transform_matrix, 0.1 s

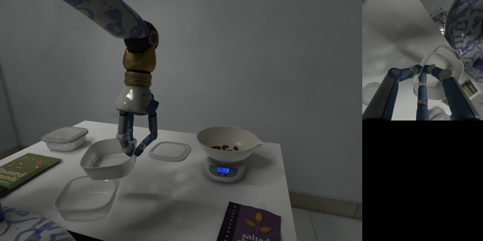R 182 334 139, -5 -20 -98, -95 -29 11, 0, tips 0 -10 145, 6 3 146, -5 3 145. Camera 441 -101 385, -29 90 -33, 95 31 0
matrix: 0.308 -0.950 -0.051 0.182 -0.936 -0.293 -0.196 0.334 0.171 0.108 -0.979 0.139; gripper: 0.000; thumb: 0.000 -0.010 0.145; index: 0.006 0.003 0.146; middle: -0.005 0.003 0.145

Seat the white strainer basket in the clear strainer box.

matrix: 0.340 -0.935 -0.101 0.154 -0.904 -0.295 -0.308 0.304 0.258 0.196 -0.946 0.116; gripper: 0.007; thumb: 0.000 0.003 0.138; index: -0.013 -0.007 0.132; middle: 0.013 -0.007 0.132
